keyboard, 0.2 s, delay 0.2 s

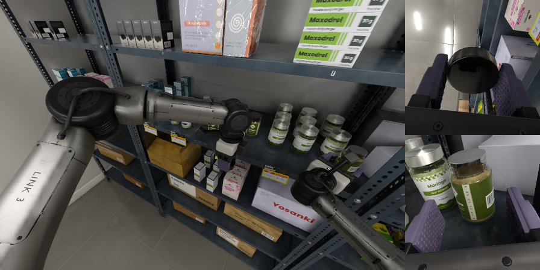R 451 374 332, 88 0 48, 48 0 -88, 72. L 85 373 352, 0 100 0, 54 0 84, 54. Base. Head 32 37. Camera 1658, 0 60 80, 100 0 0

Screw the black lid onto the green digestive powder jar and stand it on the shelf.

R> d21 f1 w11 L> x16
